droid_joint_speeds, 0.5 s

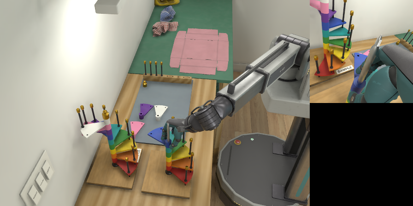R joints -64 95 205 -43 -88 115, 498 598 1036, 29 27 -92, 71 -71 2, 37, tips 15 21 122, 24 73 123, 6 72 122, -8 30 72, -18 31 65. Torso joints 648. Base. Camera 290 1380 1966, 23 -71 -67, -96 -27 -4

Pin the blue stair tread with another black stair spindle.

[0.08, 0.22, -0.053, 0.11, -0.10, -0.50, 0.60, 0.000, 0.000, 0.000, 0.000, 0.000, 0.000, 0.000, 0.000, 0.000, 0.001, 0.001, 0.004, -0.001, 0.003, 0.003, 0.000, 0.000, 0.000, 0.000]
